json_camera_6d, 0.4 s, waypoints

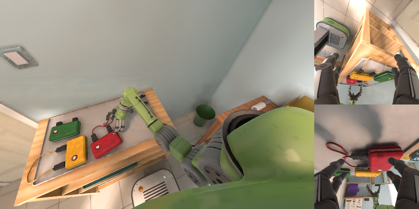R -284 134 680, -53 76 38, 57 65 -50, 103, tips 18 -60 146, 18 59 146, -18 59 146, -18 -59 146. L -723 428 427, 31 23 92, -79 -49 38, 126, tips 19 74 147, 18 -74 147, -18 -74 147, -18 74 147. Base. Head -22 52. Camera 704, 0 -62 -79
{"right": {"position": [-0.284, 0.134, 0.680], "rotation": [0.626, 0.048, 0.779, 0.574, 0.648, -0.501], "gripper": 0.103, "thumb": [0.018, -0.060, 0.146], "index": [0.018, 0.059, 0.146], "middle": [-0.018, 0.059, 0.146], "ring": [-0.018, -0.059, 0.146]}, "left": {"position": [-0.723, 0.428, 0.427], "rotation": [-0.534, 0.845, -0.027, -0.786, -0.485, 0.382], "gripper": 0.126, "thumb": [0.019, 0.074, 0.147], "index": [0.018, -0.074, 0.147], "middle": [-0.018, -0.074, 0.147], "ring": [-0.018, 0.074, 0.147]}, "base": [0.000, 0.000, 0.000], "head": [-0.378, 0.905]}

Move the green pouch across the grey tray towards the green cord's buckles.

{"right": {"position": [-0.284, 0.133, 0.680], "rotation": [0.625, 0.049, 0.779, 0.574, 0.648, -0.501], "gripper": 0.103, "thumb": [0.019, -0.060, 0.146], "index": [0.018, 0.059, 0.146], "middle": [-0.018, 0.060, 0.146], "ring": [-0.018, -0.060, 0.146]}, "left": {"position": [-0.723, 0.427, 0.427], "rotation": [-0.535, 0.844, -0.028, -0.786, -0.485, 0.383], "gripper": 0.126, "thumb": [0.019, 0.074, 0.147], "index": [0.018, -0.074, 0.147], "middle": [-0.018, -0.074, 0.147], "ring": [-0.018, 0.074, 0.147]}, "base": [0.000, 0.004, -0.154], "head": [-0.377, 0.904]}
